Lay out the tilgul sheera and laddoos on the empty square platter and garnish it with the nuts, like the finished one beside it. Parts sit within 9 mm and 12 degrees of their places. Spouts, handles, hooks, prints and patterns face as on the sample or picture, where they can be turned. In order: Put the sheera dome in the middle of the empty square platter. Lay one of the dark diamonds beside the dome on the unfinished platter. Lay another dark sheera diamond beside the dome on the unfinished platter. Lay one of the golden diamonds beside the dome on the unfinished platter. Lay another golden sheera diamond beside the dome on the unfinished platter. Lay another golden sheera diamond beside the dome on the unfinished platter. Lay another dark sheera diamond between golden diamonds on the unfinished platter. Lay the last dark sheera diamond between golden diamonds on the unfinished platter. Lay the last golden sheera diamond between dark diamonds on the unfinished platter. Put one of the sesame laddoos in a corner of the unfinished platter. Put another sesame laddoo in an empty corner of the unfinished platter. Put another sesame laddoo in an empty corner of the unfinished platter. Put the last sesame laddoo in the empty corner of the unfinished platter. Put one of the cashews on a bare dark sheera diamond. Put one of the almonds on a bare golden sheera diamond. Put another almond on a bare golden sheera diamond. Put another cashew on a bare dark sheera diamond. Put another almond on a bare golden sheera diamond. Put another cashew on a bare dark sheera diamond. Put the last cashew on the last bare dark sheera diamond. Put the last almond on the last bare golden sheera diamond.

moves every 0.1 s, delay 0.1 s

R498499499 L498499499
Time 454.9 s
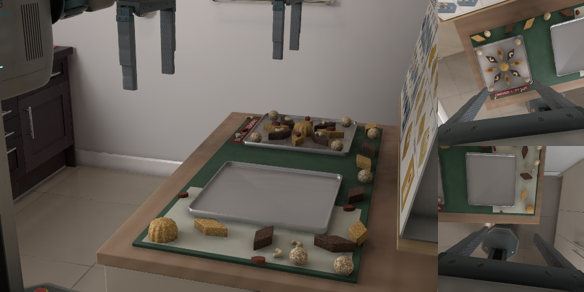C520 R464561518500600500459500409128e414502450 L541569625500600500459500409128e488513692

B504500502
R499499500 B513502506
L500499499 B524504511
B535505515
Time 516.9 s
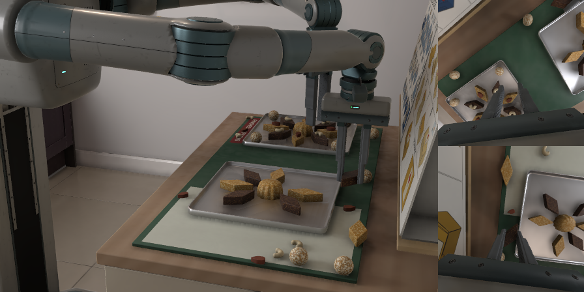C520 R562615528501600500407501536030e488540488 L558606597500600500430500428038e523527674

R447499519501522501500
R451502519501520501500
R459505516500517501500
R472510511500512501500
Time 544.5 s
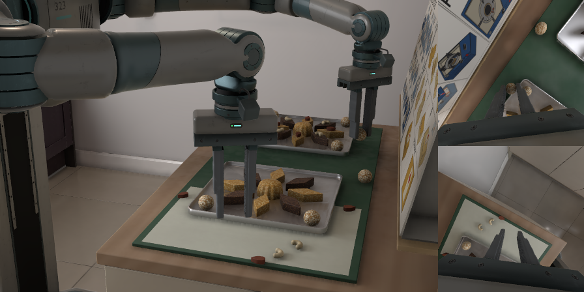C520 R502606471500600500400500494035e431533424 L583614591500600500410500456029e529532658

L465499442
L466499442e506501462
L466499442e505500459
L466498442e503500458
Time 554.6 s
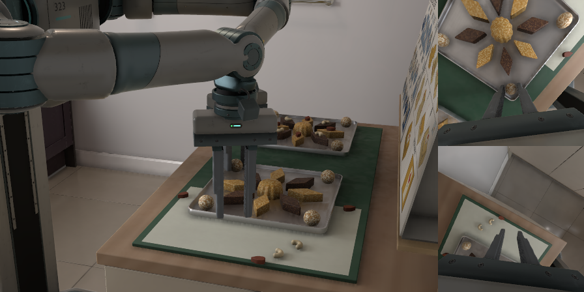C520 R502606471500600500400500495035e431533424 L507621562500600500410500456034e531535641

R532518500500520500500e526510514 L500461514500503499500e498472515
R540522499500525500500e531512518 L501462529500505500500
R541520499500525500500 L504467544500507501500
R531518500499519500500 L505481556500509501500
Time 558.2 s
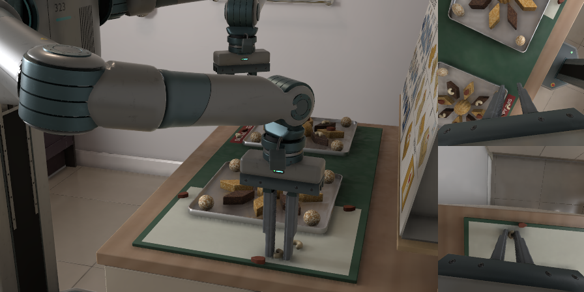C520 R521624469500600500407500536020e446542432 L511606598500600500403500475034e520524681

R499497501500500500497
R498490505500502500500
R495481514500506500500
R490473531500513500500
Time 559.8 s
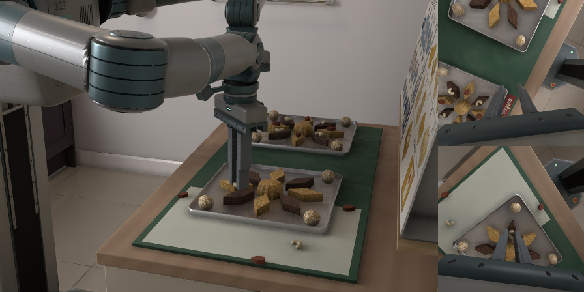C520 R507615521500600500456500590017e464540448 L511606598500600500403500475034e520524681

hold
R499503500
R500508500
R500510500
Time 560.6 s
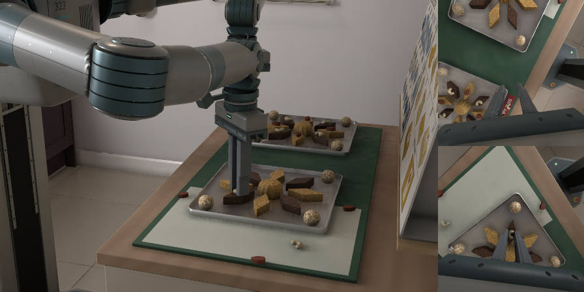C520 R507619521500600500456500590017e464542448 L511606598500600500403500475034e520524681

hold
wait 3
R499493500
R497487500
R489483502500499500500
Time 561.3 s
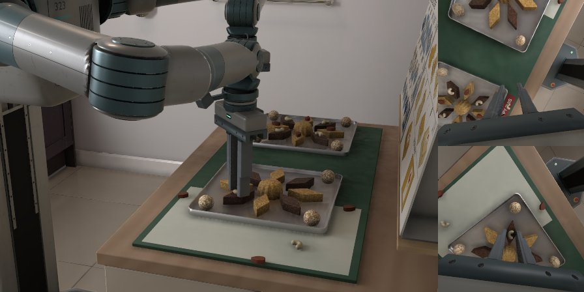C520 R507618521500600500456500590026e464542448 L511606598500600500403500475034e520524681

R477485505
R460490509500497500500
R447496512500496500500
R442505513500495500500e496504497
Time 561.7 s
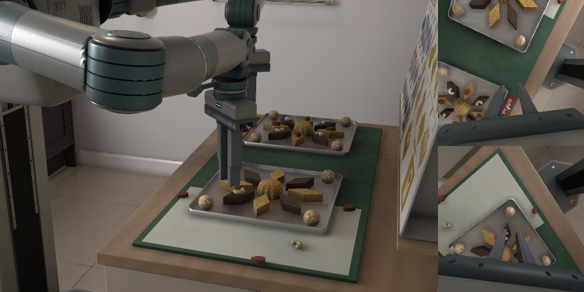C520 R500613523500600500454500589026e463540446 L511606598500600500403500475034e520524681

R445511513500496501500
R459514510500497501500
R474513506
R487509503
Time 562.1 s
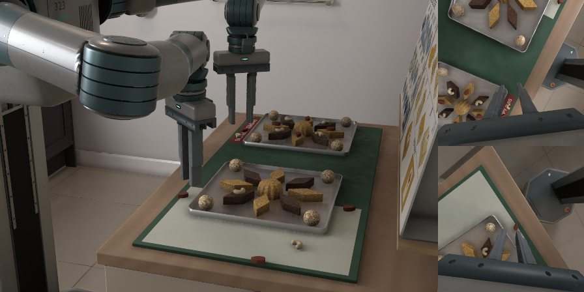C520 R481616528501600500450500586026e462542446 L511606598500600500403500475034e520524681

hold
hold
hold
R498504500500499500500
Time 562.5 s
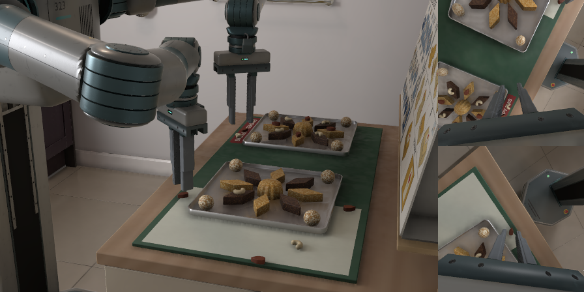C520 R478619529500600500449500586026e462544446 L511606598500600500403500475034e520524681

R498510500
R498513500
R499512500
R499508500
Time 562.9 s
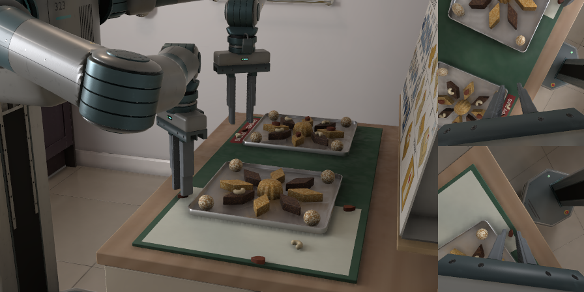C520 R478622529500600500448500586026e461546446 L511606598500600500403500475034e520524681

R499505500500500500497
R499503500
R499502500500500500497
hold
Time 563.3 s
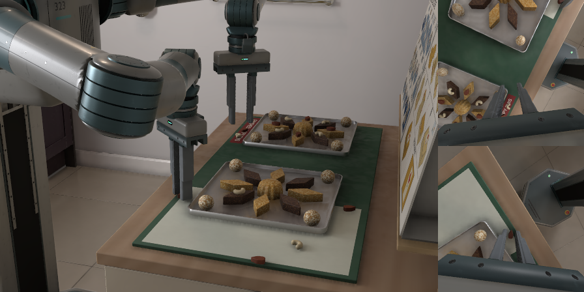C520 R478624529500600500448500586021e461548446 L511606598500600500403500475034e520524681

R499499500500500500497
R499499500
R499499500500500500497
hold
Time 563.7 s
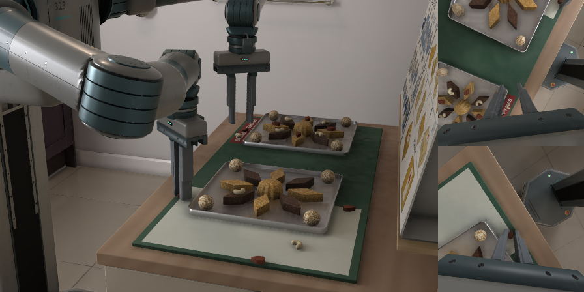C520 R478624529500600500448500586015e461548446 L511606598500600500403500475034e520524681

R499499500500500500497
hold
R499499500500500499497
hold
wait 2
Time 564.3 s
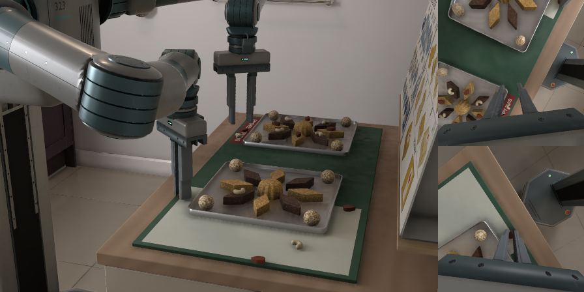C520 R478624529500600500448500586013e461548446 L511606598500600500403500475034e520524681

R500491500500501500500
R504482501500504500500
R514473503500514500500
R526470507500524500500
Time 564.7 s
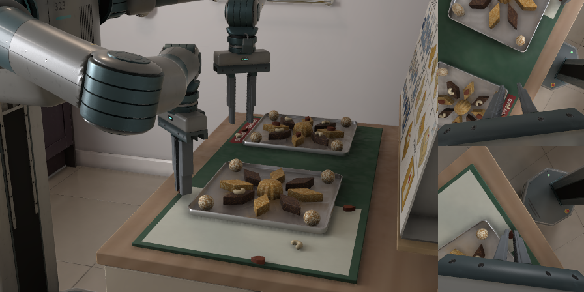C520 R479621529500600500451500587013e462547446 L511606598500600500403500475034e520524681

R540476510500536500500e516484516
R548486512500543500500
R550497513500545500500
R545502512500542500500
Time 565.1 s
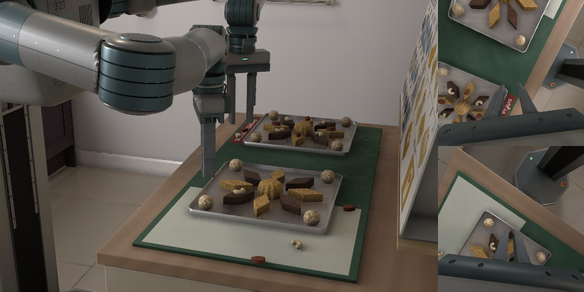C520 R493613532500600500494500600013e467541451 L511606598500600500403500475034e520524681

R533504508500531499500
R520504505500520499500
R509503502
hold
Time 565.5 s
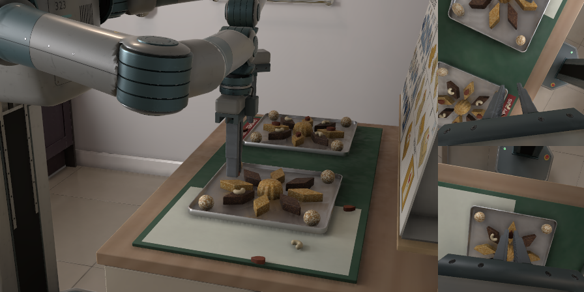C520 R505615535499600500530500595013e471543457 L511606598500600500403500475034e520524681

hold
hold
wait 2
R499504500500502500500
R499508500
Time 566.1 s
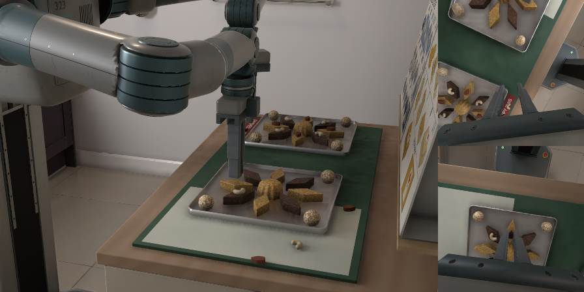C520 R505615535500600500531500595013e472544457 L511606598500600500403500475034e520524681

R499509501500502500500
R499508500
hold
R499502499500500500509
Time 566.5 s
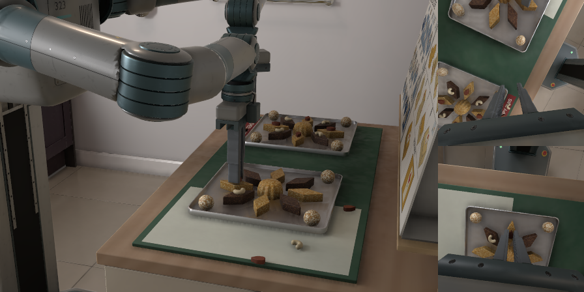C520 R506619536500600500533500594013e472546458 L511606598500600500403500475034e520524681

hold
hold
R499499500
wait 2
R499492498
R499485494
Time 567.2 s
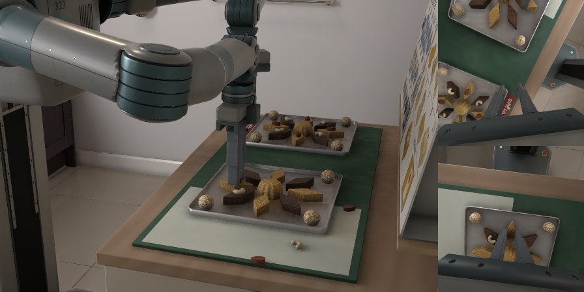C520 R506619535500600500533500594022e472546458 L511606598500600500403500475034e520524681

R501479481500499499500
R502480466500498499500
R504485450500497500500
R506493439500497500506e468491463
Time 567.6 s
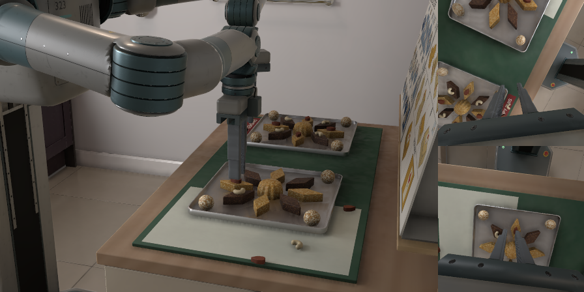C520 R506613530500600500532500595022e469543453 L511606598500600500403500475034e520524681

R506498433500497500500e464493462
R506500432500496500500
R506500431500496500500
R507501432500496500500
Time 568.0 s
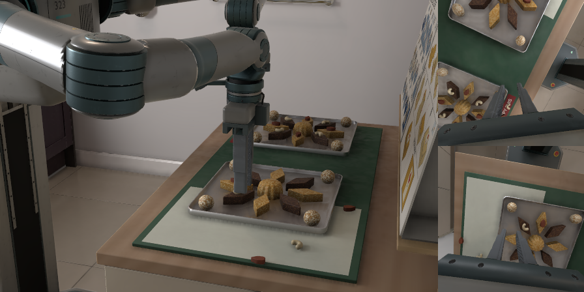C520 R508612507500600500528500596028e456540440 L511606598500600500403500475034e520524681

R507505432500497500500
R506510433499497500500
R506513436499497500500
R505514442499496499500
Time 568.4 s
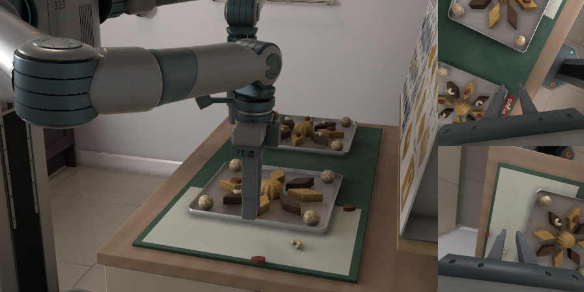C520 R510613482500600501524499597028e443540430 L511606598500600500403500475034e520524681

R504511458
R502508474
R501504489
hold
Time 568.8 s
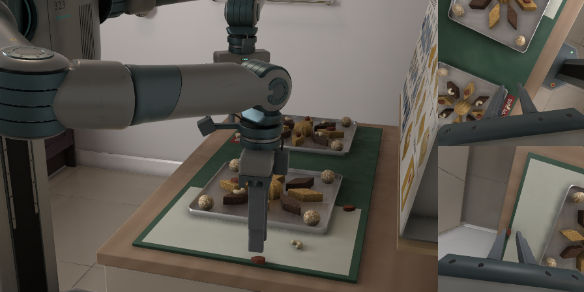C520 R512618465500600501521499598028e436542427 L511606598500600500403500475034e520524681

hold
hold
R499505500500501500500e504499502
R499510499500503500500e503503502
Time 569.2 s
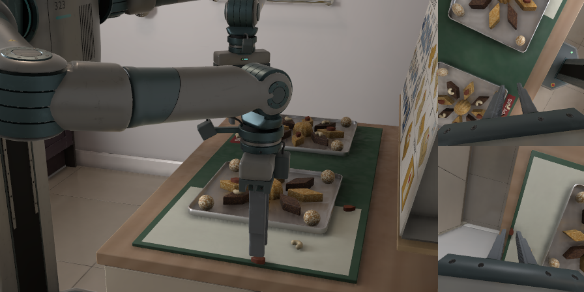C520 R512619464500600500521500598028e436542426 L511606598500600500403500475034e520524681

R500513500e503504502
R500512500500502500500e504507503
R499509500
R499505500500500500497
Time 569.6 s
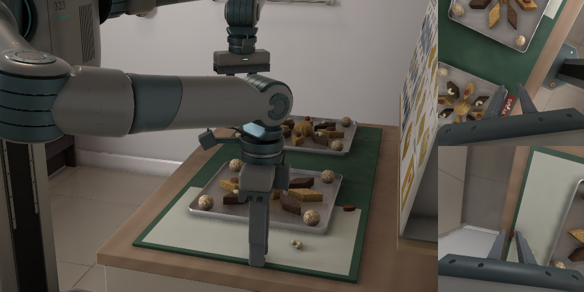C520 R512623464500600500523500597028e436543427 L511606598500600500403500475034e520524681

hold
R499501501
R499500501500500500497
hold
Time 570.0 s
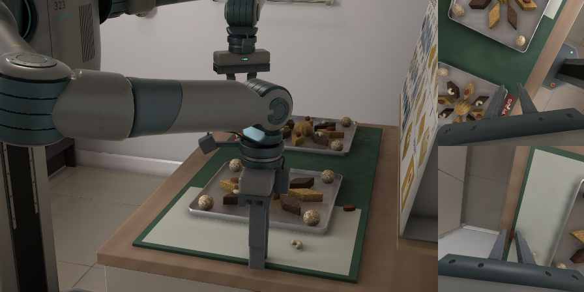C520 R512625464500600500523500597022e436544427 L511606598500600500403500475034e520524681

R499499500500500500497
hold
R499499500500500500497
hold
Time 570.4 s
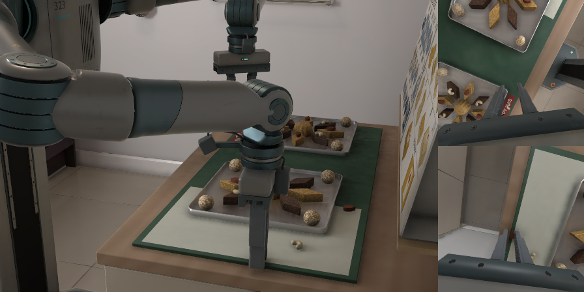C520 R512625464500600500523500597016e436544427 L511606598500600500403500475034e520524681

R500499501500500500497
hold
R499499501500500500497
hold
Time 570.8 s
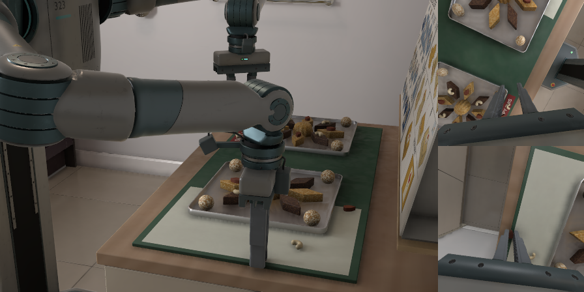C520 R512625464500600500523500597013e436544427 L511606598500600500403500475034e520524681

hold
hold
R500491505500496499500
R500482511500490499500
R502472527500477500500
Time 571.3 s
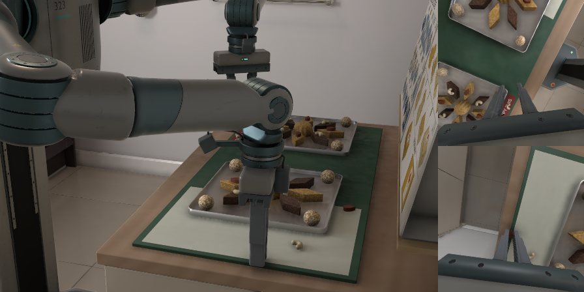C520 R512623465500600500521500598013e436544427 L511606598500600500403500475034e520524681

R503469542500463500500
R504475556500451500500
R504485562499445500500
R505495565500443500500e540496529
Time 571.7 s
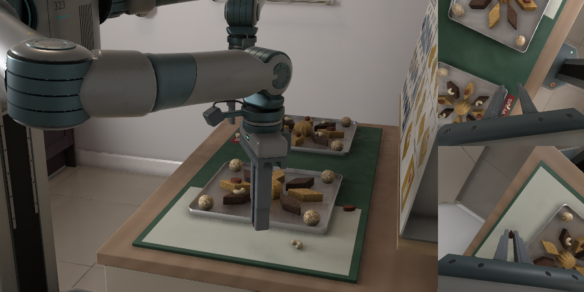C520 R514614480500600500474500596013e443540430 L511606598500600500403500475034e520524681

R505499565500443500500
R504502561500446500500
R503503556500451500500
R502504541501463500500
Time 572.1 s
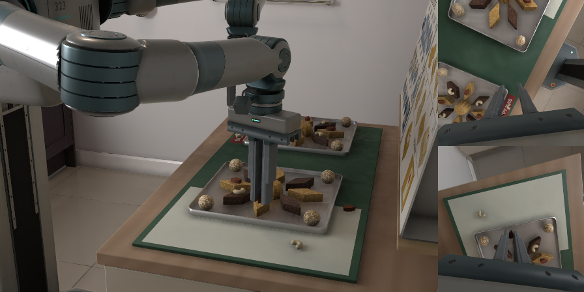C520 R516614503500600499418500557013e456539440 L511606598500600500403500475034e520524681

R501503525501477500500
R500502510501489500500
R499500504
hold
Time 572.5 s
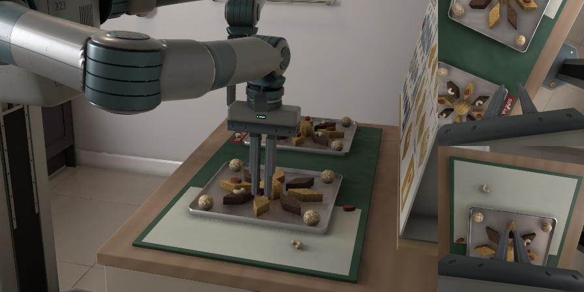C520 R517615512500600500405500531013e463540446 L511606598500600500403500475034e520524681

hold
hold
R499504500
R499508500500501500500
R499510500
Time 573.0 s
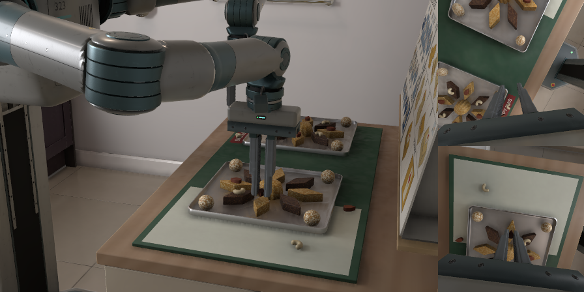C520 R517616512500600500405500531013e463540447 L511606598500600500403500475034e520524681

R499508500
R499505500
R499503500500500499509
hold
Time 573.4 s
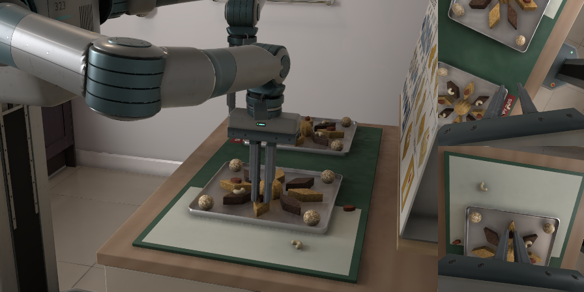C520 R517619512500600500405500532013e463542447 L511606598500600500403500475034e520524681

hold
hold
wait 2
R499491499
R500484498500499500500
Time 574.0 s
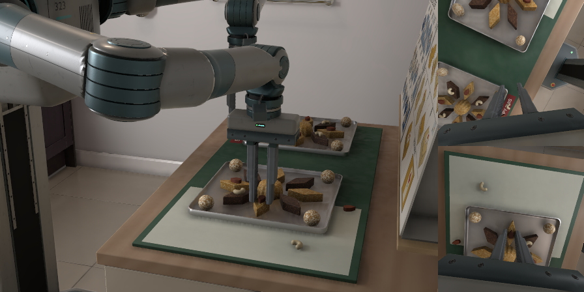C520 R517619512500600500405500532022e463542447 L511606598500600500403500475034e520524681

R503479491500495500500
R506480482500490500500
R512485467500482500500
R517493455500475500510
